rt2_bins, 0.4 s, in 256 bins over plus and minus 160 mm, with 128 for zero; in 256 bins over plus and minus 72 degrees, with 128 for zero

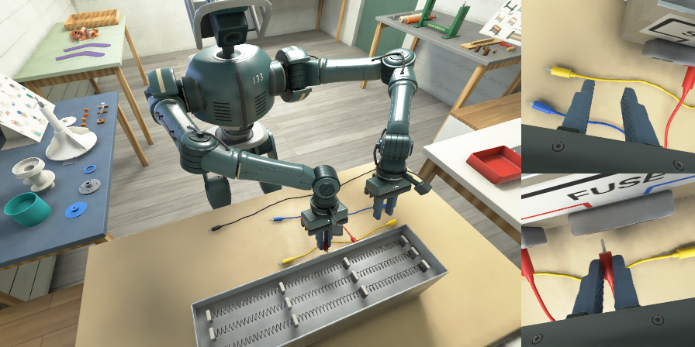R 554 95 62, 27 0 -96, 1 -100 0, 12. L 542 285 97, 27 0 -96, 1 -100 0, 30. Base. Camera 814 -159 696, -66 20 -73, 33 94 -3

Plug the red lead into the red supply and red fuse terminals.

0 136 128 128 128 128 127 255 128 128 128 128 128 128 184 128 128 128
